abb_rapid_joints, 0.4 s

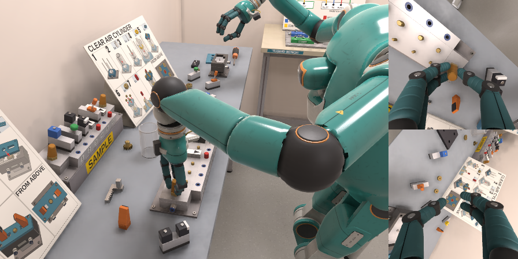R joints 17 67 25 116 92 -78 -21, 455 -355 1074, 59 48 -65, 41 51 75, 26, tips 0 -22 145, 12 21 147, -12 21 147. L joints 65 74 -51 100 -93 90 163, 463 340 915, -2 -1 -100, -56 83 0, 12, tips 0 15 145, 12 -13 147, -12 -13 147. Torso joints 472. Base. Camera 292 911 1438, 18 -83 -53, -98 -21 0
T_ROB_R: MoveAbsJ [16.6,67.1,24.7,116.4,91.8,-77.9,-20.5], vmax, fine, tool0;
T_ROB_R: g_MoveTo 25.6;
T_ROB_R: Set_thumb [0.0,-21.6,145.0];
T_ROB_R: Set_index [11.5,21.2,146.8];
T_ROB_R: Set_middle [-11.5,21.0,146.7];
T_ROB_L: MoveAbsJ [64.8,74.4,-51.5,99.8,-92.8,90.1,163.0], vmax, fine, tool0;
T_ROB_L: g_MoveTo 11.7;
T_ROB_L: Set_thumb [0.0,15.4,145.5];
T_ROB_L: Set_index [11.5,-13.3,147.0];
T_ROB_L: Set_middle [-11.5,-13.4,146.9];
Set_torso [472.4];
Set_base [0.0,0.0,0.0];

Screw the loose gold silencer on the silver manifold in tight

T_ROB_R: MoveAbsJ [16.6,67.1,24.8,116.5,91.9,-77.9,-20.6], vmax, fine, tool0;
T_ROB_R: g_MoveTo 25.7;
T_ROB_R: Set_thumb [0.0,-21.4,145.0];
T_ROB_R: Set_index [11.5,21.2,146.9];
T_ROB_R: Set_middle [-11.5,20.5,146.6];
T_ROB_L: MoveAbsJ [65.0,74.4,-51.7,99.8,-92.8,90.3,142.8], vmax, fine, tool0;
T_ROB_L: g_MoveTo 0.0;
T_ROB_L: Set_thumb [0.0,-8.5,132.4];
T_ROB_L: Set_index [11.5,6.1,137.6];
T_ROB_L: Set_middle [-11.5,5.5,137.6];
